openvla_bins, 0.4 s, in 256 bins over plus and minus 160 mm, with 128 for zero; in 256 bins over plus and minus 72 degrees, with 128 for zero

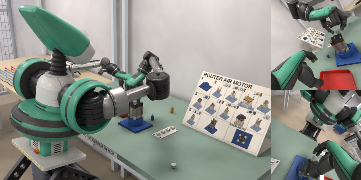R -3 48 1514, 0 94 33, -85 18 -50, 29, tips 15 25 124, 24 69 126, 6 69 125, -10 40 66, -21 39 60. L -25 15 1710, 31 93 21, -86 19 47, 68, tips 15 -5 125, 24 -88 125, 6 -88 125, -10 -40 66, -22 -39 60. Base. Camera 722, 1 -94 -34

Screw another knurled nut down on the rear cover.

128 129 129 128 128 128 36 128 135 128 128 124 128 128 122 129 128 128 128 128 128 128 128 128 128 128 128 128 181 128 128 128 128 128 128 128 128 128 128 128 128 128 128 128 128 128 128
